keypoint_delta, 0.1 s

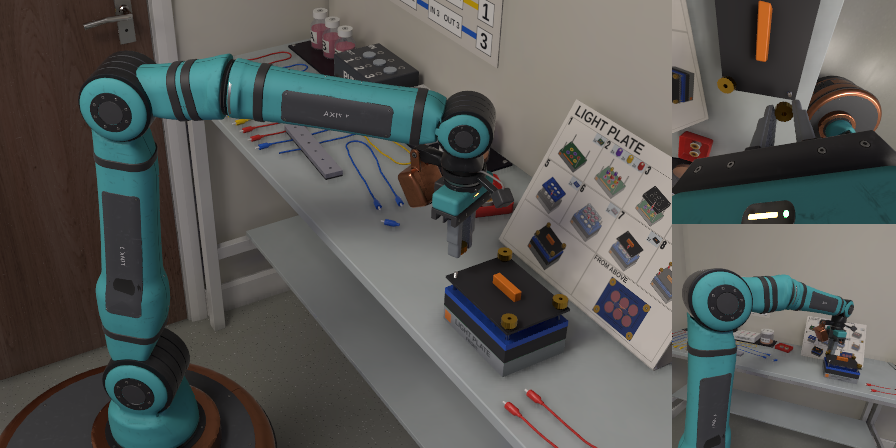R 187 956 1351, 1 100 1, -62 1 -79, 23. Base. Camera 1110, -1 56 83, 100 2 0

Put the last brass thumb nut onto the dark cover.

R497514494479501483516500514 B500500500
